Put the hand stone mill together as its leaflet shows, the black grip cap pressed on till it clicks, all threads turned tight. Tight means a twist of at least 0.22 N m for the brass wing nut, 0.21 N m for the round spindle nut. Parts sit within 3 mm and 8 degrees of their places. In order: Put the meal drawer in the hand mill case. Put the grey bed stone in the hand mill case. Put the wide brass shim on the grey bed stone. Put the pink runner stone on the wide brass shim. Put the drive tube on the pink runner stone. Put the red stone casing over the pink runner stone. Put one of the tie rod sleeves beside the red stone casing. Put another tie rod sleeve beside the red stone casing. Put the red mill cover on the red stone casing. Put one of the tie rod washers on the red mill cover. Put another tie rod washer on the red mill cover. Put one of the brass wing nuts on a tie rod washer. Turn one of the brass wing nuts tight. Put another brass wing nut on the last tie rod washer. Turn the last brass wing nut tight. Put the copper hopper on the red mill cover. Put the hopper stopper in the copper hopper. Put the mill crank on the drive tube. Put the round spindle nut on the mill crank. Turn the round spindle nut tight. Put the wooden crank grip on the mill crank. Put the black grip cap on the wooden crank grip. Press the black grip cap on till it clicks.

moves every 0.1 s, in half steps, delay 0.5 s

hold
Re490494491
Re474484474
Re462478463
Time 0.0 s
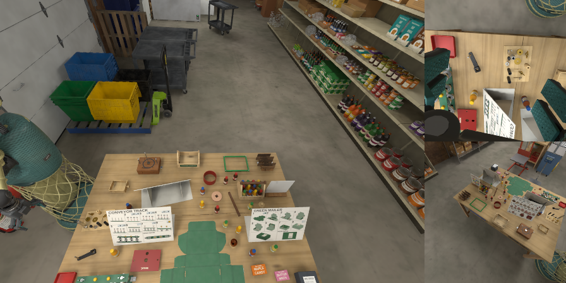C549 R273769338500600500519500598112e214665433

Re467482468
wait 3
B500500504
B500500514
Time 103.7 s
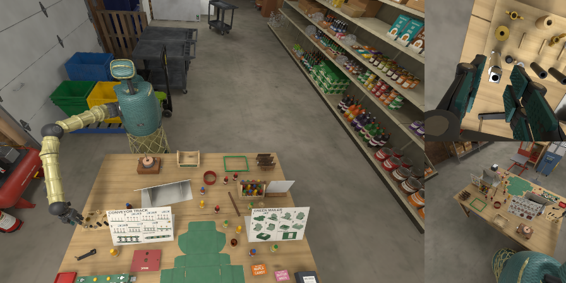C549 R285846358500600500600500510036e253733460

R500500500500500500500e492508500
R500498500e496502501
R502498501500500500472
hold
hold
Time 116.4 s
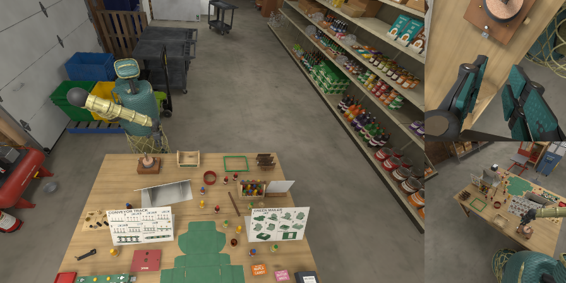C549 R403808507501600500469500595032e309679484

R540512482500512500500
R568522468500518500500
R588528457500524500500e585522493
R600532452500528500500e593530492
R602534450500528500500e595534494
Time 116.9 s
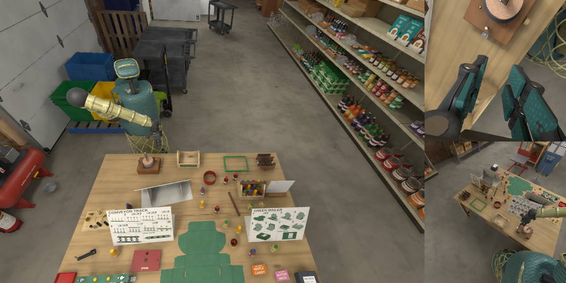C549 R403808507501600500470500595032e309679484

R603534449498528499500e594536496
R605534449498530499500e594540498
R606534450498530499500e591544499
R606534450499530498500
R605534449499528498500
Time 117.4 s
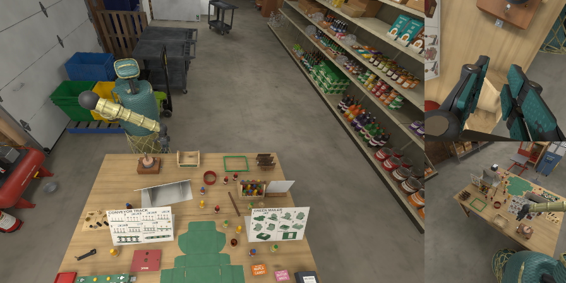C549 R422814498500600501487499599028e327684482

R605534449499528498500
R605534449498530499500e584564504
R605534447498530499500e582572503
R605534447499530498500e581574507
R606534450497530497500e581580513
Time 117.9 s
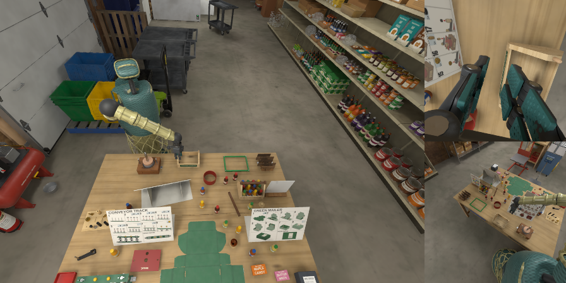C549 R452824483500600501517499599028e357699481

R606534451496528499500
R604534451498528499500
R598536451499528498500
R585538458499524498500
R560536470497516497500
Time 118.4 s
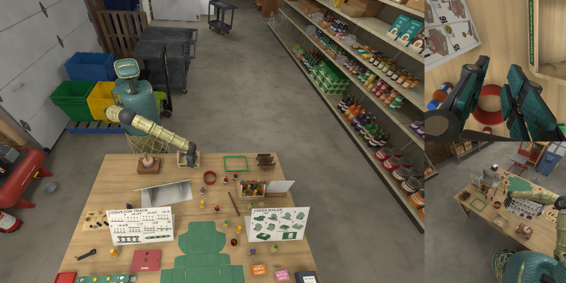C549 R481833469499600501543499590028e379719483

R535530484497510497500
R514516493
hold
hold
hold
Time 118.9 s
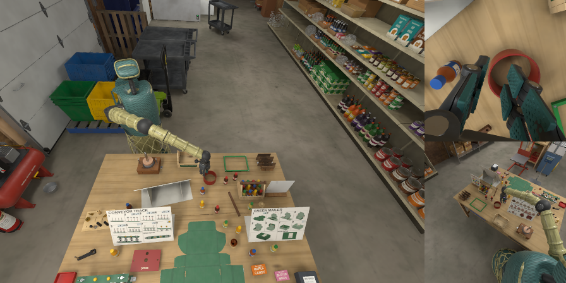C549 R506843457499600501563500578028e399746488

R499520498
R497542497
R495560497
R495564497e505540489
R496560499
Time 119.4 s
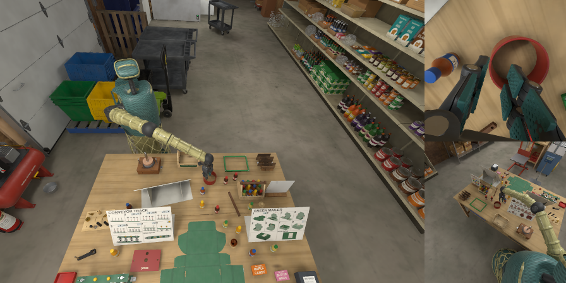C549 R509846455500600500565500576028e400749489

R498550499
R500536500
R502522501
hold
R499502502
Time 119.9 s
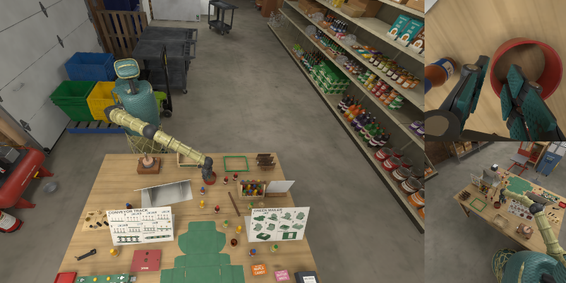C549 R508857454500600500565500576028e401756488

R500498500500500500472
hold
hold
R499500502
hold
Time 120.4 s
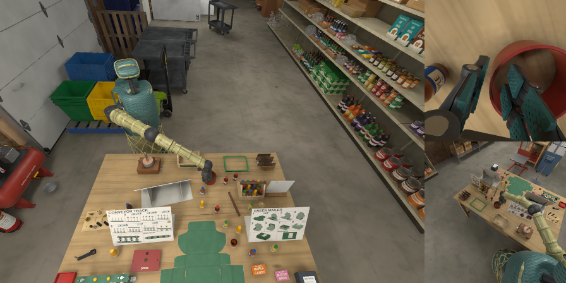C549 R508866454500600500565500576028e402762488

hold
R500480500
R498454499
R494420500
R482394504500498500500
R465378505502496501500e454398486
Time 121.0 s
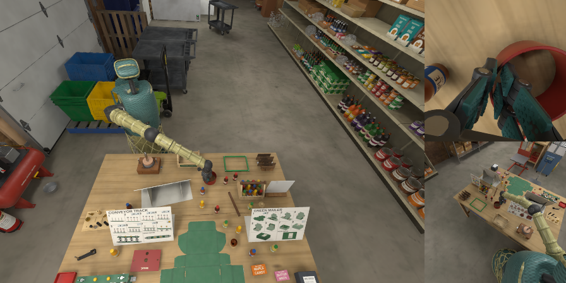C549 R508866454500600500565500576009e402762488

R448376507502492501500e439388480
R427386510502488501500e427382481
R411400516502486501500e416384480
R398416518502484501500
R392428519504484501500
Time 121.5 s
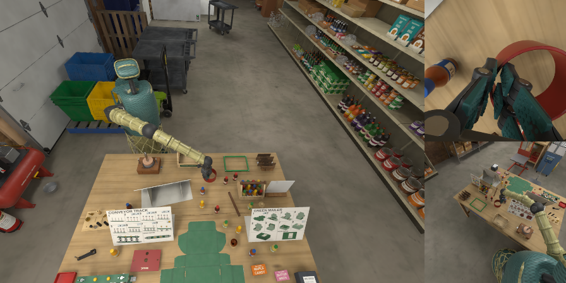C549 R506851455500600499565501576009e399749488

R383442519504482501500
R381452520501480502500
R378462522501480502500e394432484
R378470524502482501500e391442483
R376474523502480501500e388448487
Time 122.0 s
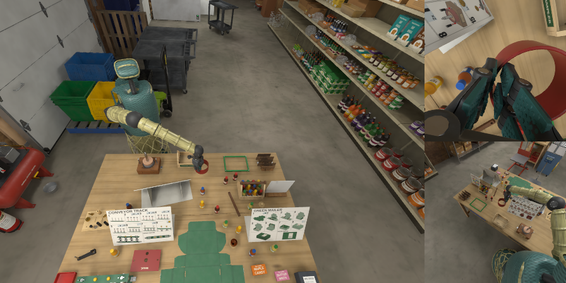C549 R483822459501600499555501584009e373712483

R374476523503480503500e389454491
R375474525503480503500e386458493
R377476525502480501500e386464495
R375476525502480501500e382468500
R375476525501480502500e380476501
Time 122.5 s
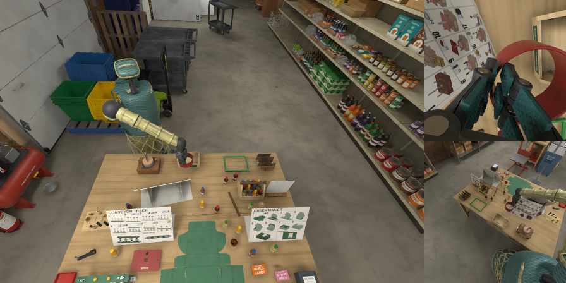C549 R451811464501600499539501592009e345693480

R377476525501480502500
R377476525501480502500
R377476525502480501500
R379478528502482501500e367502510
R390484525501484502500e380510508
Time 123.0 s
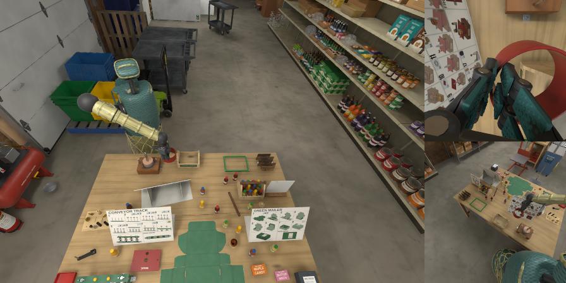C549 R421806470501600499522501597009e320684480

R410494520501486502500
R445510512501490502500
R473520507
R493514502501498502500
R499504502
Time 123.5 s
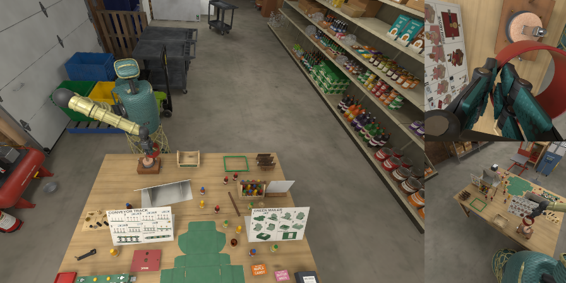C549 R389800477501600499504501600009e285681483

hold
hold
R499516502504500499500
R499538504
R498556501
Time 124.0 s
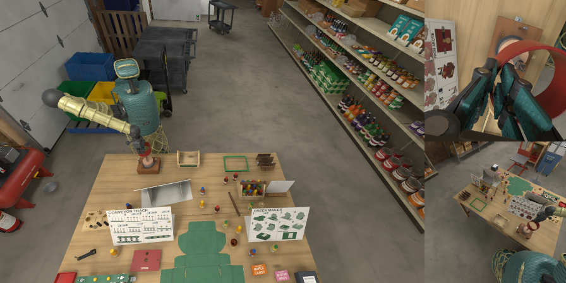C549 R375802480500600499497501600009e272683483

R499568502502500501500e536516472
R501586502e551522464
R500602500e566526462
R500610500e575530460
R499604502e576530464
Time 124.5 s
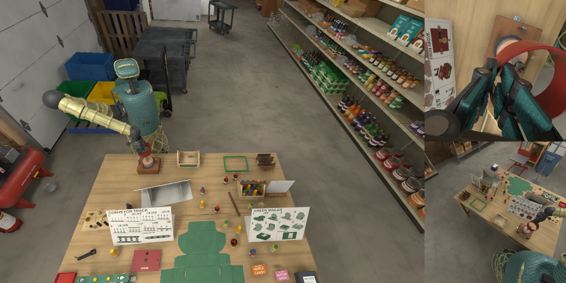C549 R375808480500600501497499600009e275684480

R499582502e563526471
R499556502e544522481
R499528502e521512489
R499508502e505506495
Re498502499
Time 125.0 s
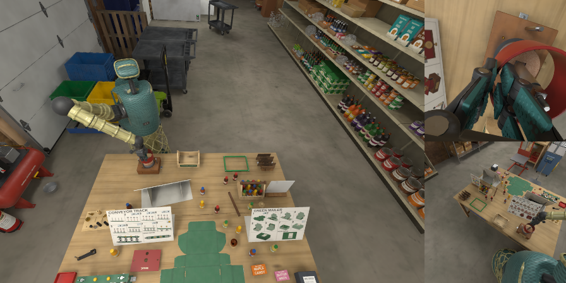C549 R375831480500600502497498600009e289690472

hold
hold
R501500498502500501500
R499502498504500499500
hold
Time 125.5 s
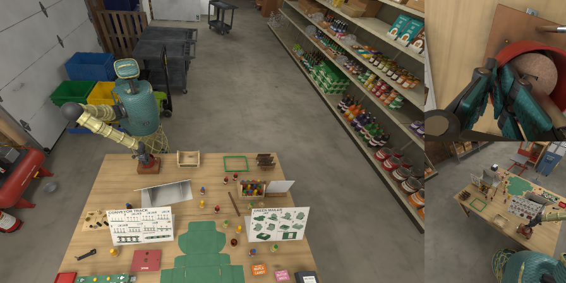C549 R375845480500600501497499600009e300694468

R500502500
R501502502
R501504502
R500506500
R498506499
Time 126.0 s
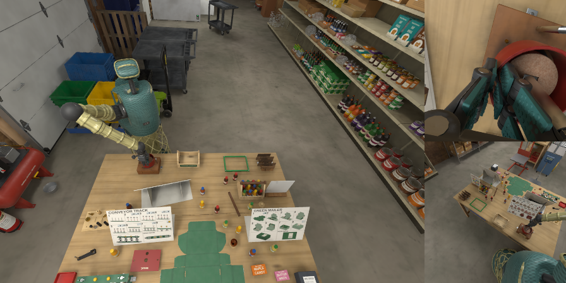C549 R375845480500600503497497600009e299695467

R500506500
R501506502
hold
hold
hold
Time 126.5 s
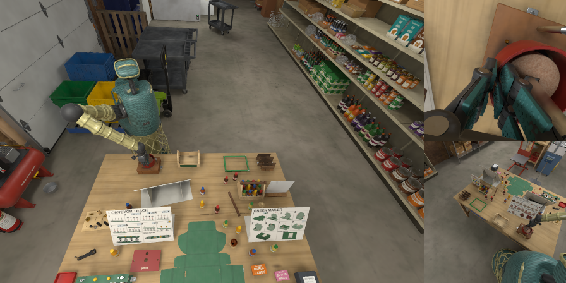C549 R375847480500600503497497600009e300696466

R500502500
R500506500500500500512
hold
R499500502
R499500502
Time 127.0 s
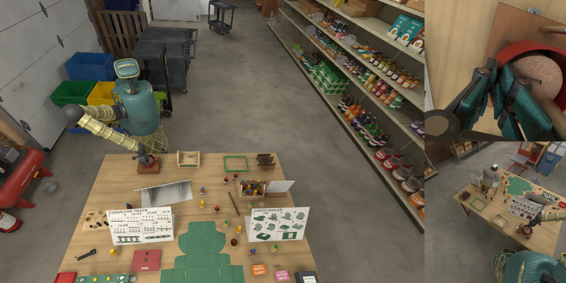C549 R375848480500600503497497600009e301696466

hold
hold
hold
R500476500e476496504
R500450500e455486513
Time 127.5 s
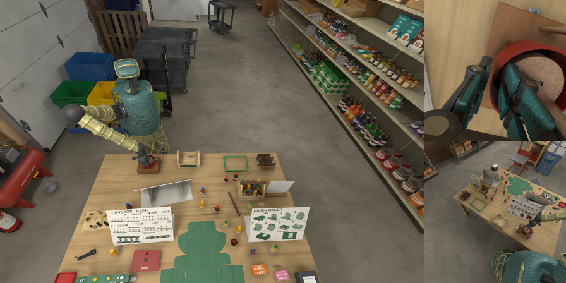C549 R374849480500600503497497600021e302696466

R500430500e442478522
R501418502e437474527
R502412501e437476529
R502412501e438478529
R500418500e445482529
